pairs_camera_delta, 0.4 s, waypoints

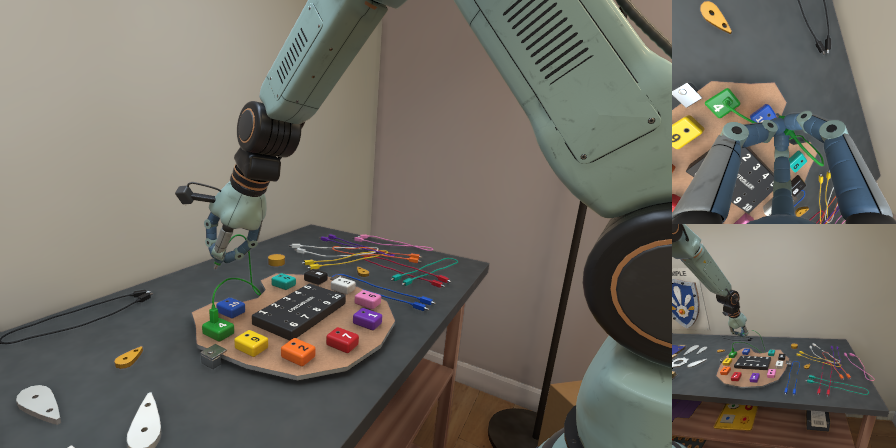R -205 56 698, -42 78 47, 10 -47 88, 2, tips 0 -6 143, 10 2 144, -10 2 144. Base. Camera 1143, 3 -96 -27

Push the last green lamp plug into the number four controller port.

position x=+45 y=-2 z=+10 rotation rx=+12.8 ry=-9.0 rz=-6.8 grip=+21 thumb thumb_x=+0 thumb_y=+15 thumb_z=-10 index index_x=-34 index_y=-11 index_z=-27 middle middle_x=+33 middle_y=-11 middle_z=-27 | base forward=+0 left=+0 turn_left=+0.0
